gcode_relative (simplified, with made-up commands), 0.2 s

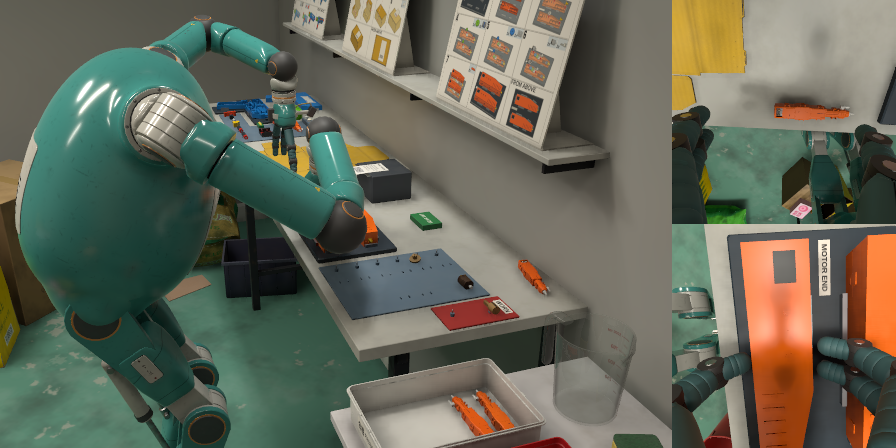R 381 -1 31, 3 24 -97, 100 -1 3, 55, tips 0 -36 134, 12 36 136, -12 36 136. L 368 272 106, -1 0 -100, 0 -100 0, 126, tips 0 75 145, 12 -74 147, -12 -74 147. Base. Camera -22 -1415 661, 27 88 -39, 95 -30 -2

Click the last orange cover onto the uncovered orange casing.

T1 G91 G1 X-2.8 Y-4.3 Z15.0 A0.0 B0.0 C0.0 S56.0
